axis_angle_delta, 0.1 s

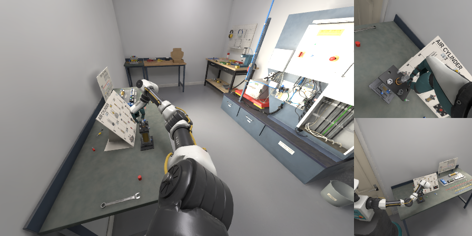R 414 -617 1050, 0 0 -100, 72 69 0, 3, tips 15 33 124, 16 56 126, 6 45 63, -10 43 56, -22 41 51. Base. Head -74 35. Camera 22 -92 1510, 21 -79 -58, -96 -27 1

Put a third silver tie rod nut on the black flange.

position: -0.1 0.0 -0.6; rotation: -0.46 -0.80 -0.39 0.4; gripper: 0.0; thumb: 0.1 1.1 -0.3; index: 0.1 -1.0 -0.4; middle: 0.0 0.0 0.0; ring: 0.0 0.0 0.0; little: 0.1 -0.1 0.0
base: 0.0 0.0 0.0
head: 0.1 0.0
